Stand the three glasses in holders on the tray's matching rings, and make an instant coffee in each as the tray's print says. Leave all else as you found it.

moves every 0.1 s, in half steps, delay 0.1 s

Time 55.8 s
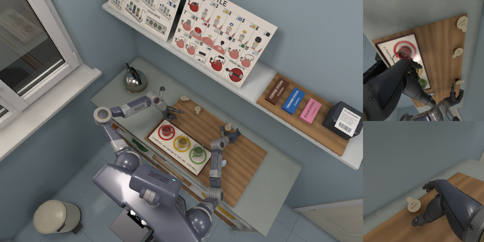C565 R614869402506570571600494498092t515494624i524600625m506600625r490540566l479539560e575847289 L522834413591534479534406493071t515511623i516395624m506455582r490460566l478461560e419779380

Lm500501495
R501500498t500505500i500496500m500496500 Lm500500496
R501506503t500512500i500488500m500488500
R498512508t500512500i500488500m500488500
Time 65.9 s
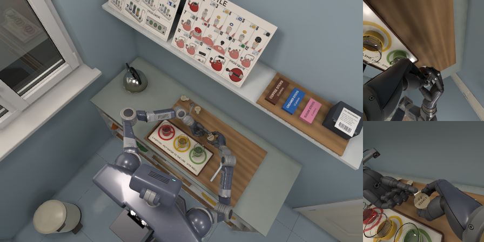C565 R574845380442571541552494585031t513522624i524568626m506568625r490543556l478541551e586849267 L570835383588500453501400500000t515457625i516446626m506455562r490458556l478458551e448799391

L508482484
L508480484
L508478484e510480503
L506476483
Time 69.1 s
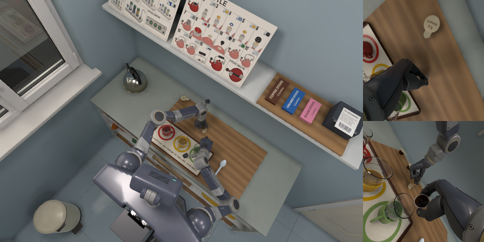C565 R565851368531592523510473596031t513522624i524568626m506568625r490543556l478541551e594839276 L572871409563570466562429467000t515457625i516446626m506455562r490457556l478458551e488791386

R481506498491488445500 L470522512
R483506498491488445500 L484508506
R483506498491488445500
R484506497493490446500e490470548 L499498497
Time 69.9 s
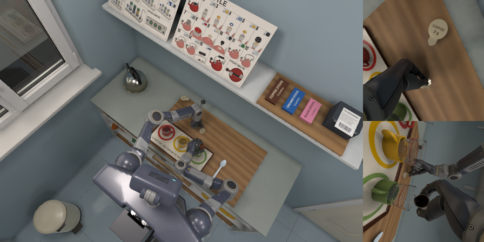C565 R559851367588541525476493597031t513522624i524568626m506568625r490543556l478541551e591827296 L566877413563570467562429467000t515457625i516446626m506455562r490457556l478458551e484794387

R487504494493492459500
R491504496495494469500
R493502497497496479500
R497502496499498488500
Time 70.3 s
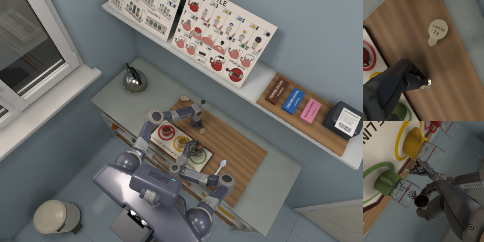C565 R557851366595512530470507595031t513522624i524568626m506568625r490543556l478541551e587824302 L566877413563570467562429467000t515457625i516446626m506455562r490457556l478458551e484794387

hold
hold
hold
hold
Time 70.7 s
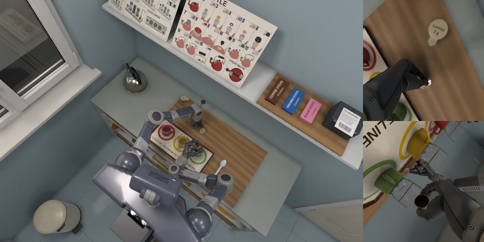C565 R556851366595507530469509595031t513522624i524568626m506568625r490543556l478541551e586824303 L566877413563570467562429467000t515457625i516446626m506455562r490457556l478458551e484794387

hold
hold
R503496499502502514500 Lt503471487i506531485m500500501
R507494499503506530500 Lt502487494i503516493m500502503r500502503l500500502
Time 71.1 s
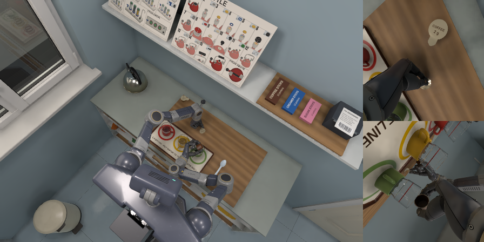C565 R556851366595507530469509595031t513522624i524568626m506568625r490543556l478541551e586824303 L566877413563570467562429467000t515457625i516446626m506455562r490457556l478458551e484794387

R511492501507510541500e519510476 Lt501507498i500496498m500503507r500503508l501502507
R513492500508510548500e521510470 Lt500515499i499488499m500502508r500502506l501502505
R515494501508510553500e523516462 Lt500517499i498486499m500501507l500501503
R519494502510512554500 L499498497t499513500m500500503r500500502l500500502
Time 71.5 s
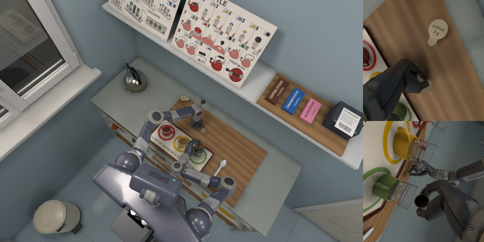C565 R558851366591534525474497597031t513522624i524568626m506568625r490543556l478541551e589826298 L566877413563570467562429467000t516462624i517443625m506458569r490460562l479460556e484794387

R523494507510514552500 L491486500t500505500i499496500m500500502r500500502
R531494513513514551500 L482472505m500499502r500500502
R542494527516516550500 L468458507499498497500t500499500i500501500r500500502l500500501
R554494540519520547500e509516467 L455446505496494494500l500500501e441462516
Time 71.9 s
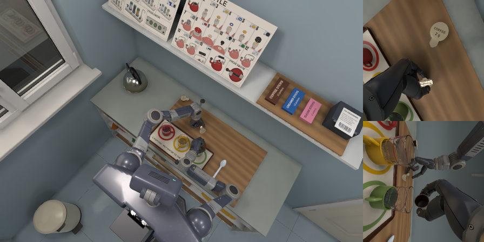C565 R563851368572566521489481597031t513522624i524568626m506568625r490543556l478541551e593832288 L564874413563570467562429467014t515474624i515432625m506458573r490460564l479460558e482792388

R559496544520522545500e505512476 L437436503494490486500m500499501e412456517
R558496546520524545500e498514481 L423430498492488480500e387458512
R560496547520524545500e495514487 L416426495491486478500l501501501e377466502
R560496545520522545500e495512491 L414426494490486475500e374474490
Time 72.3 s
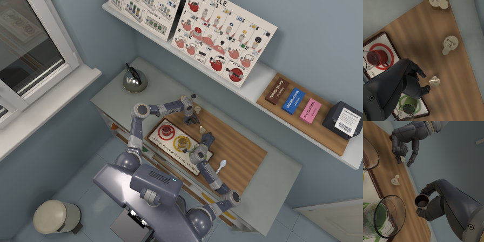C565 R575852378548585522515467593031t513522624i524568626m506568625r490543556l478541551e594835282 L552860414571563469557422474013t515473624i515433625m506457574r490460566l478460559e462783392

R561496543523522544500e494510495 L417428493490486475500e377482478
R561498543523524544500 L421432493492486476500
R561498543520524545500 L429440495493488479500e398514468
R561498543520522545500 L438448494494490481500e417520469
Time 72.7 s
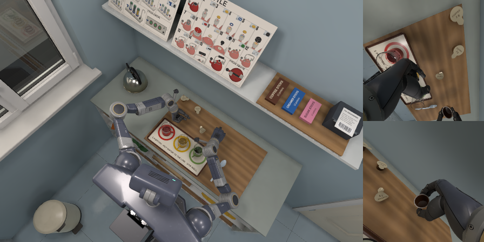C565 R588851389521593530544463582031t513522624i524568626m506568625r490543556l478541551e592838281 L534844414585546475544411485013t515473624i515433625m506456574r490460566l479461560e434777387

R561500543520522545500 L453460495494492486500e442514474
R560504542520524545500 L469472496495494491500
R560516542520524545500 L486484497
R558532541521522544500 L497494496499500497500
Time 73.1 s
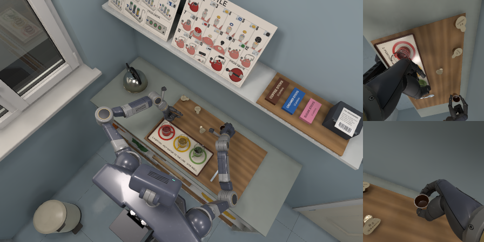C565 R600852400494590543569473567031t513522624i524568626m506568625r490543556l478541551e591837284 L523834413591535479534406492013t515473624i515433625m506456574r490460566l479461560e419780381

R551554536519520538500
R541572529516516532500 L499500497500500500500
R528574520511512523500e488502516
R519568511506510514500
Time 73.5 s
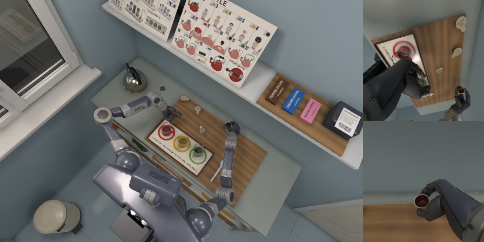C565 R611863409475578557584489553031t513522624i524568626m506568625r490543556l478541551e587838289 L522834413592534479533406493013t515473624i515433625m506456574r490460566l479461560e419780381

R511556505505506507500
R505548503503502504500
R503536499 L502498496
R499524497
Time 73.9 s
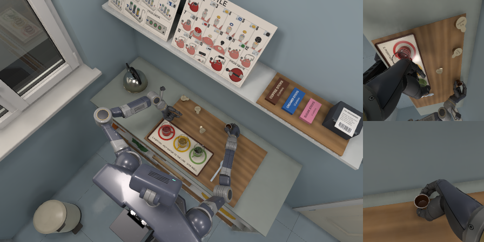C565 R614876412472574561587494548031t513522624i524568626m506568625r490543556l478541551e585839291 L522834413592534479534406493013t515473624i515433625m506456574r490460566l479461560e419780380

R497512496
hold
R500502496
hold
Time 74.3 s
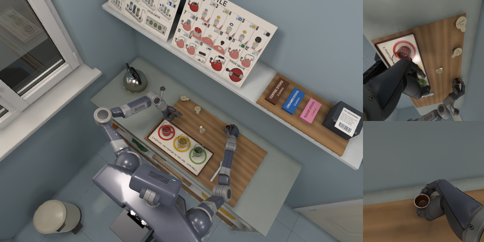C565 R614879412472574561587493548031t514522624i524568626m506568625r490543556l478541551e584839291 L522834413592534479533406493013t515473624i515433625m506456574r490460566l479461560e419780381

Rt502519496i498490498m500491498
Rt500506499i499497499m500497499
Rt500499500i500501500m500501500
Rt499498500i500502500m500502500
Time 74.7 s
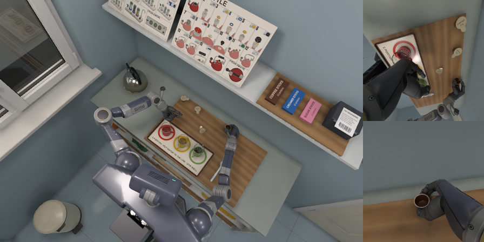C565 R614879412472574561587493548032t515522625i524569626m507568626r490543556l478541551e584839291 L522834413592534479533406493013t515473624i515433625m506456574r490460566l479461560e419780381

Rt499497500i500502500m500503500
Rt499496500i500503500m500504500
Rt500489500i500512500m500514500r500498504l500500503
Rt501483499i500519499m499525499r500499503l500499503
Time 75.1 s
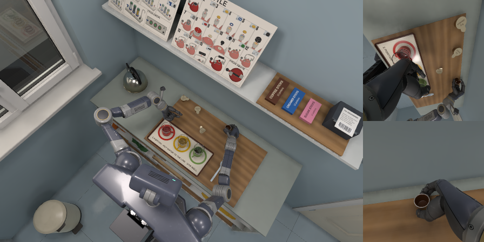C565 R614880412472574561587493548038t514518625i524572626m507571625r490543556l478541551e584839291 L522834413592534479533406493013t515473624i515433625m506456574r490460566l479461560e419780381

Rt501477499i499525499m499534497r500498507l501498506
Rt501479499m500521499r500500504
Rt500488500i499511500m500508501r500500504l500500503
Rt500498500m500498501r500500502l500500502
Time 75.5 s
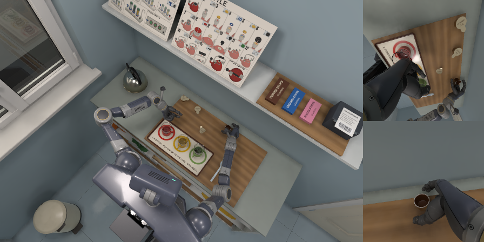C565 R614880412472574561587494548090t515495624i524597625m506603624r490541562l479539557e584839291 L522834413592534479534406493013t515473624i515433625m506456574r490460566l479461560e419780381

R500494496i500501500m500497501r500500502
R503484493m500498500
R507470486r500500502l501500501
R510450474r500499501
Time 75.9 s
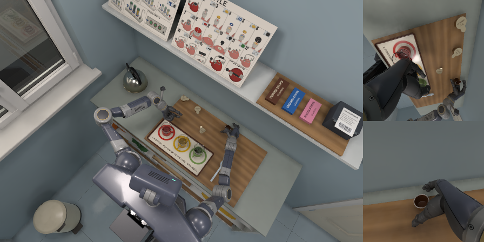C565 R615878411472574561587493548093t515493624i524600625m506601625r490541564l478539559e584839291 L522834413592534479533406493013t515473624i515433625m506456574r490460566l479461560e419780381

R510432465500498500500r500499501
R490414462495494496500e526494470
R465404458493488492500e527492473
R439416452488482488500e519496474
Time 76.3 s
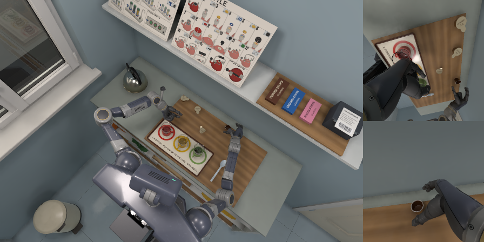C565 R615864405472575560587493550092t515494625i524600625m506601625r490540566l479539559e589840284 L523834413592534479533406493013t515473624i515433625m506456574r490460566l479461560e419780381

R418438445486476484500e512502475
R404464440485472481500e506508474
R399486438483470481500e502510477
R398496435481470480500e501510480
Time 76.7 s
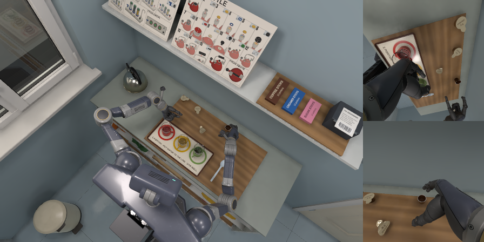C565 R599850393473584548576488564092t515493624i524600625m506601625r490540566l479539559e591841278 L522834413592534479533406493013t515473624i515433625m506456574r490460566l479461560e419780381

R398498435481470480500e500506487
R395500436481470480500e501502494
R397500437481472480500e502498501
R408500442482474482500e503494508
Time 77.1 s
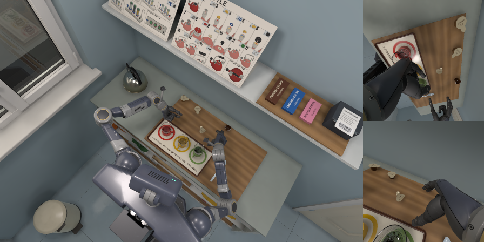C565 R577850378479593530559487580093t515493624i524600625m506601625r490540566l479539559e591843274 L522834413592534479533406493013t515473624i515433625m506456574r490460566l479461560e419780381

R420500450485478486500e500492513
R439500461489482490500e500494513
R458500473493488492500
R478500485495494496500
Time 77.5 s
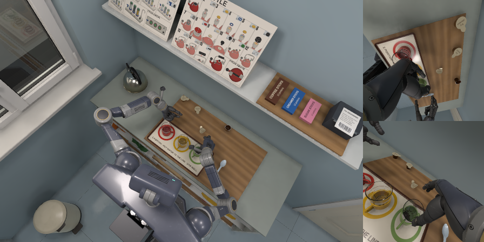C565 R560850367486597517544490590093t515493624i524600625m506601625r490540566l479539559e591842276 L522834413592534479533406493013t515473624i515433625m506456574r490460566l479461560e419780381

hold
hold
hold
R500516496500498500500
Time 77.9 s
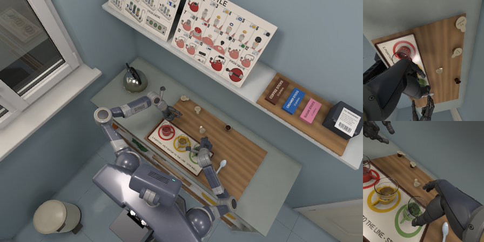C565 R557850366487598515541491591093t515493624i524600625m506601625r490540566l479539559e591841277 L522834413592534479533406493013t515473624i515433625m506456574r490460566l479461560e419780381

R500532496
R501542498
R502544496
R500538496
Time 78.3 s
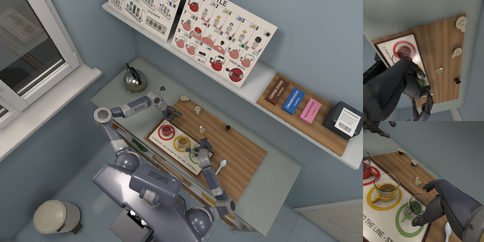C565 R557856365487598515540492591093t515493624i524600625m506601625r490540566l479539559e589845274 L522834413592534479533406493013t515473624i515433625m506456574r490460566l479461560e419780381

R499528497
R501514498
Re505496498
hold
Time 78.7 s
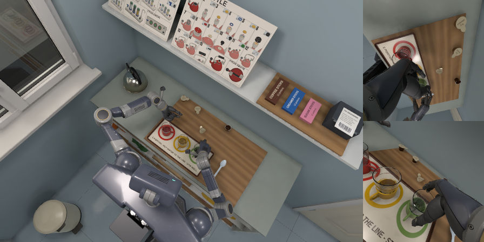C565 R557863365487598515540492591093t515493624i524600625m506601625r490540566l479539559e587848270 L522834413592534479534406493013t515473624i515433625m506456574r490460566l479461560e419780381

hold
Rt500505500i500496500m500495500
R499498497t500513500i500488500m500488500
Ri500488500m500488500
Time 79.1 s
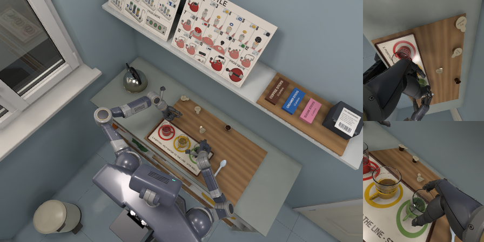C565 R557863365487598515540492591091t515494624i524599625m506600625r490540566l479539559e588847270 L522834413592534479534406493013t515473624i515433625m506456574r490460566l479461560e419780381

Rt500511500i500489500m500488500
Rt500512500i500488500m500488500
Rt500502500i500499500m500499500
Rt500506500i500499500m500500499r500500499
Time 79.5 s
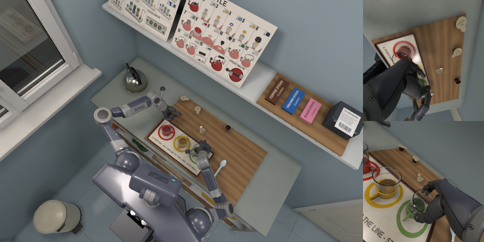C565 R557863365487598515540492591063t515507624i524586626m506585625r490540566l479539559e587847270 L522834413592534479533406493013t515473624i515433625m506456574r490460566l479461560e419780381

Rt501514499i499497500m500498499r500500497l500500498
Rt501518499i499493500m500493499
Rr500500497l501500497
Rt501518498i499489499m500490499r500500497
Rl501501498
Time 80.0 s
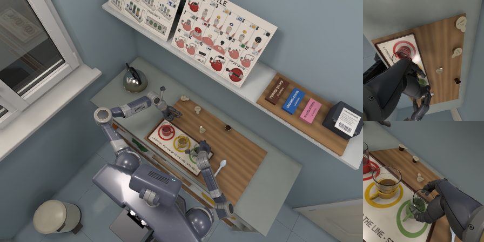C565 R557863365487598515540492591062t515510624i524586625m506586625r490540563l479539557e587847270 L522834413592534479534406493013t515473624i515433625m506456574r490460566l479461560e419780381

Rr500500497l500500498
Ri500491500l500500498
R502498492
R503498486r500501497l500501498
R502498481
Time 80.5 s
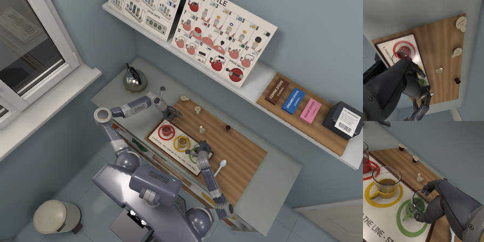C565 R557863365487598515540492591061t515509624i524585625m506585625r490540559l479540554e587848270 L522834413592534479533406493013t515473624i515433625m506456574r490460566l479461560e419780381

R502498479
R501498480r499501499l500501498
R502500483
R502500487
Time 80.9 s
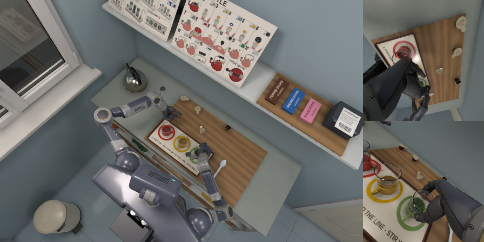C565 R557863361487598515540491591061t515509624i524585625m506585625r490541557l478541552e587849266 L522834413592534479533406493013t515473624i515433625m506456574r490460566l479461560e419780381

R501498489r500501499
hold
hold
hold
Lt500501501i500499501m500500501
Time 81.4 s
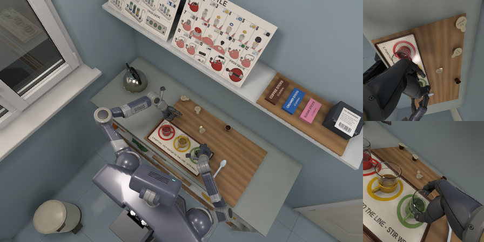C565 R557863359487598515540492591061t515509624i524585625m506585625r490542556l478541551e586850265 L522834413592534479534406493013t515473624i515433625m506456574r490460566l479461560e419780381

Lt500509502i500489502m499499511
Lt500523502i502479502m498491532
Lt500533499i505470500m497457547
Lt500530497i506475498m498442539
Li507482497m502454519
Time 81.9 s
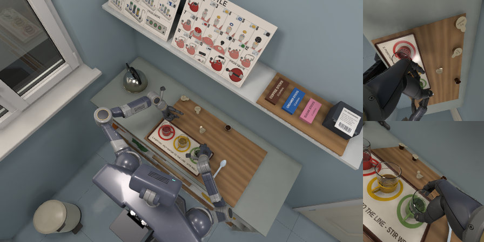C565 R557863359487598515540492591061t515509624i524585625m506585625r490542556l478541551e586850265 L522834413592534479534406493048t515493626i517412628m505447607r490460566l479461560e419780381

Lm503473502
Lt500503499m502489499
hold
hold
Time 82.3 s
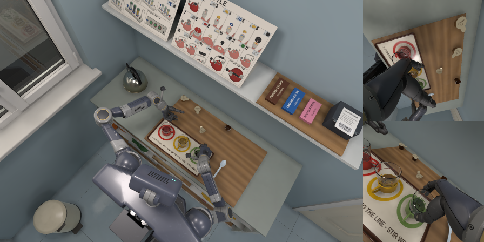C565 R557863359487598515540492591061t515509624i524585625m506585625r490542556l478541551e586850265 L522834413592534479534406493096t515512623i524396625m506397626r490460566l479461560e419780381

Rt500517499i499492500m500492500 L507508508513508502500t500496501i500502500m500501500
Rt500507500i499496500m500496500 L518518522524518501500t500485502i500510501m500510500
Rt500499500i500501500m500500499 L527526531533526501500t500484501i500511500m500512500
Rt500498500i500502500m500502500 L531530537539532501500t500487500m500512500
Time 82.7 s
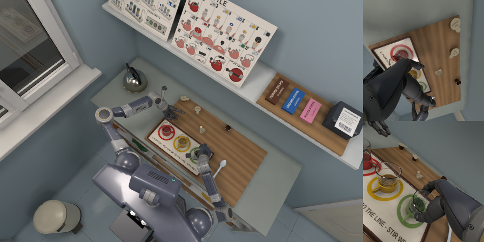C565 R557863359487598515540492591062t515509624i524585625m506585625r490542556l478541551e586850265 L524836416590537476533407482094t515507624i524400626m506397625r490460566l479461560e421782382

Rt500498500i500503500m500503500 L532532540543534503500t500491500i500508499m500512500e539518521
R500496496t500497500i500504500m500504500 L533532538544532501500i500504500m500510500e538514518
R500480496t500491500i500509500m500509500r500498502l500499502 L533530538544532501500t500496500i500505500m500505500
R502458496t500487500i500512500m500512500r500498506l500498505 L531532537546532502500t500496500i500501500m501500500
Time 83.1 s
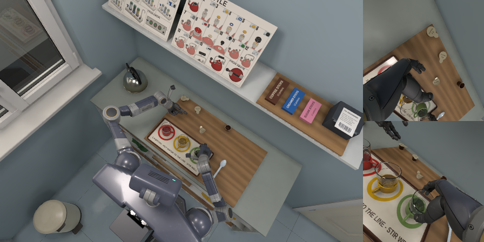C565 R557862359487598515540492591067t515506624i524589625m506588625r490542556l478541551e586850265 L531844425582547467524419447065t515492625i524412625m506413625r490460566l479461560e429786386

R509434495500506504500l500499504 L533532538546532502500t501487499i500505500m500503499r500500498l500499498
R517424493498516513500e525466536 L533532538544532501500t500497500i500502500m500502500r500501500l500500499
R533440487495528524500r500500502l501500502e519476520 L533532538544532501500t500503500i500502500r500500501l500500501
R549462482495538533500r500500502e506494501 L533532538544532501500r500500501l500500501
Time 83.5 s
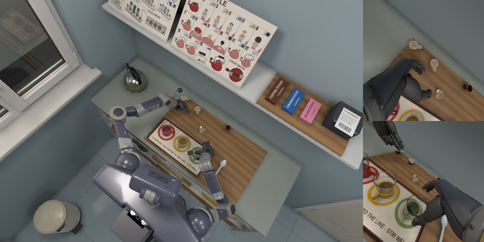C565 R559850359484598515546494589092t515493624i524601625m506600625r490540562l478540555e591844271 L538852434572559465507443418053t516483624i524415625m506416625r490460565l479461559e436793389

R557480479495542538500r500500502l500500502e499506488 L532532535543532503500
R555488478495544538500r500500502l500500502 L532530535544532501500
R555490478493544537500r500500502 L534530536544532501500
R555490478493542537500r500500502l500500502 L532532535542532500500
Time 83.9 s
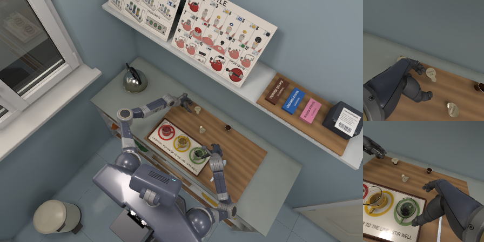C565 R570844355463591520570513570093t515493624i524601625m506600625r490540564l478540557e591845270 L545860443563571469485472405059t515490624i524415625m506416625r490460566l479461560e443802390

R555492478495544538500 L527528531539528501500
R553492479495544538500 L522524524533524501500
R553490479493542537500l501499501 L515518519526518501500
R553490477493542537500e505496494 L510512512517512502500
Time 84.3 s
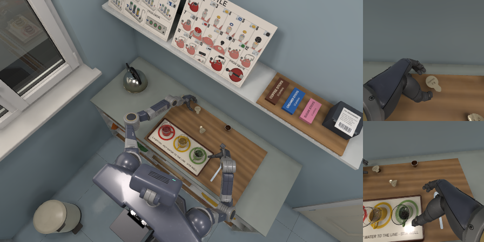C565 R582841351446578532582539543093t515493624i524601625m506600625r490540566l478540559e589847268 L551867450556580478464500407059t515490624i524415625m506416625r490460566l479461560e452813389

R552492476495544538500e508494488 L506504505509506500500
R551492478495544538500e519486480
R551490478493542537500e533476469
R551490478493542537500e537470460
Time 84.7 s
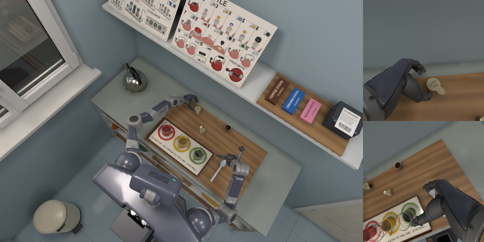C565 R593839347439563548576564513093t515493624i524601625m506600625r490540566l479539560e592845265 L553869453555582481458507409059t515490624i524415625m506416625r490460566l479461560e455816388

R549492477495544538500e534468457
R549492477495544538500e533468456
R549490477495544538500e529466459
R546490478493542537500e518476471
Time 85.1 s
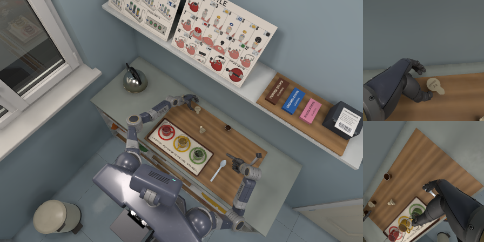C565 R605837343442548566554583488093t515493624i524601625m506600625r490540566l479539560e599839255 L553869453555582481458507409059t515490624i524415625m506416625r490460566l479461560e455816388

R541492480495538533500e513480477
R537492483495534529500e511484481
R527492486497526521500e506490492
R518494491499516515500
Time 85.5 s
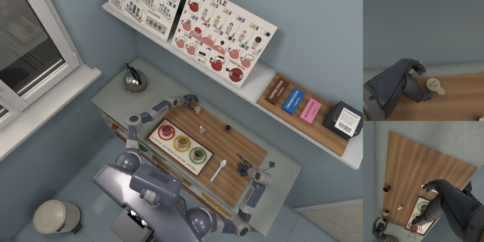C565 R615834340453537580525593472093t515493624i524601625m506600625r490540566l479539560e602834249 L553869453555582481458507409059t515490624i524415625m506416625r490460566l479461560e455816388

R509496495500508509500
hold
hold
R496500498
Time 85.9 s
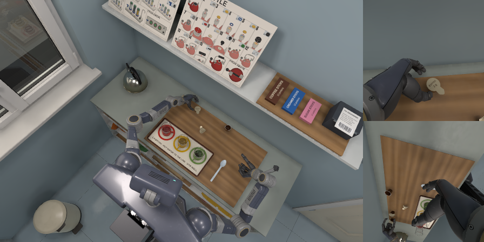C565 R618834339457534584515594470093t515493624i524601625m506600625r490540566l479539560e603834248 L553869453555582481458507409059t515490624i524415625m506416625r490460566l479461560e455816388

hold
Ri499500500m500499500
Rt500499500i497501500m499486499
Rt500497499i494503499m498458484
